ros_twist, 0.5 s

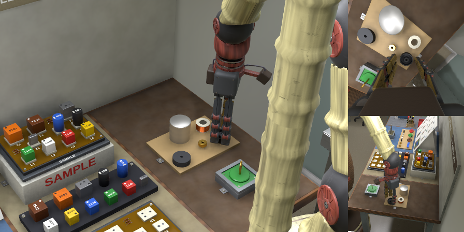R 571 -42 882, 0 0 -100, 83 -56 0, 56. Camera -397 452 1744, 74 -28 -61, -33 -94 3

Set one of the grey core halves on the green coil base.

twist: {linear: {x: 0.000, y: 0.001, z: -0.008}, angular: {x: 0.00, y: 0.00, z: 0.00}}
gripper: {position: 0.038}
